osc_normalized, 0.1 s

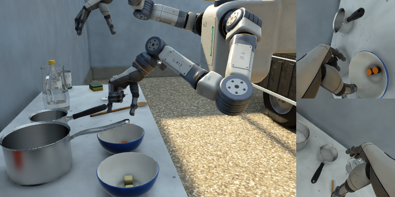R 517 9 373, 0 0 -100, 100 0 0, 96, tips 15 -12 123, 21 106 124, 4 106 125, -13 107 122, -28 104 102. L 447 195 139, 19 36 -91, -84 54 4, 44, tips 15 -7 125, 15 -88 126, 6 -43 74, -10 -40 65, -22 -40 57. Camera 461 919 403, -13 -94 -30, -99 14 -1

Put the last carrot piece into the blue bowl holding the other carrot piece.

[0.000, 0.000, 0.000, 0.000, 0.000, 0.000, -1.00, 0.000, 0.000, 0.000, 0.000, 0.000, 0.000, 0.000, 0.000, 0.000, 0.000, 0.000, 0.000, 0.000, 0.000, 0.000, -0.061, 0.021, 0.096, 0.000, 0.000, 0.000, -0.10, 0.000, 0.000, 0.000, 0.000, 0.000, 0.000, 0.000, 0.000, 0.000, 0.000, 0.000, 0.000, 0.000, 0.000, 0.000]
